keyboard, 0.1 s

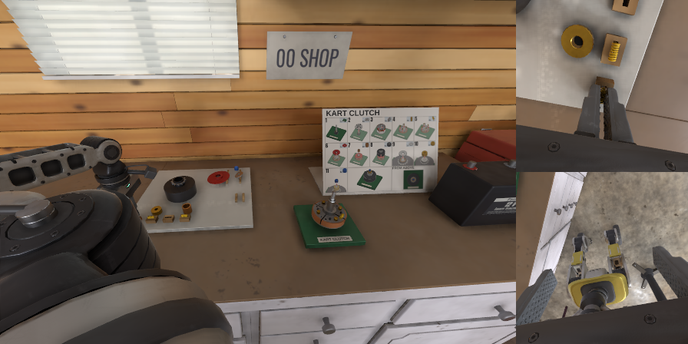R 285 14 15, 0 100 0, 64 0 -77, 110. L -360 410 402, 0 100 0, 5 0 -100, 6. Base. Head 50 33. Camera 447, 0 54 84, 100 0 0

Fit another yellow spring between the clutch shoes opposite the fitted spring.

L> r5 x6
